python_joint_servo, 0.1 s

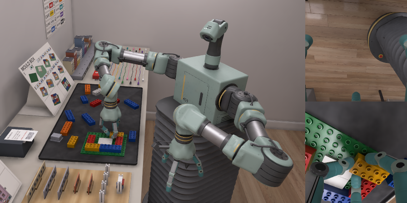R joints 100 44 -110 122 -116 89 85, 408 -193 35, -2 1 -100, -83 56 2, 25, tips 0 -12 146, 22 12 146, -21 12 146. L joints 92 58 -78 130 -124 124 -60, 372 257 133, 0 0 -100, 0 -100 0, 142, tips 0 82 147, 71 -41 147, -71 -41 147. Torso joints 259. Base. Camera 926 828 843, -52 -71 -48, -83 55 8
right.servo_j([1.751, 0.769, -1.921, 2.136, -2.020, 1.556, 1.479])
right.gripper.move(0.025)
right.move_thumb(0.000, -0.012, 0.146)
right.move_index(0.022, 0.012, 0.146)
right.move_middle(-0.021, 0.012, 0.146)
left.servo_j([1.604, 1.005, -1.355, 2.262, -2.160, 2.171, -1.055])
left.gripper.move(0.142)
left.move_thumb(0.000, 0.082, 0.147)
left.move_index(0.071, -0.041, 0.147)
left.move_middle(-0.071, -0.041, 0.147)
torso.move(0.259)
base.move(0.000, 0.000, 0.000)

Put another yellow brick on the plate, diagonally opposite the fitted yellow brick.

right.servo_j([1.747, 0.768, -1.922, 2.135, -2.024, 1.553, 1.480])
right.gripper.move(0.028)
right.move_thumb(0.000, -0.014, 0.146)
right.move_index(0.024, 0.013, 0.146)
right.move_middle(-0.023, 0.014, 0.146)
left.servo_j([1.604, 1.005, -1.356, 2.261, -2.160, 2.171, -1.056])
